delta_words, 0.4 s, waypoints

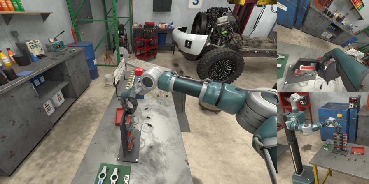R -44 398 456, 0 100 1, -83 0 56, 21, tips 16 27 124, 24 63 125, 7 63 125, -10 42 56, -22 42 51. Base. Camera 1504, 0 55 84, 100 0 0

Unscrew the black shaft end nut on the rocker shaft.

R right 1 down 1 away 2 ccw 42 close 15t499515495i499493498m500493497r500500500l500500500 B500500500
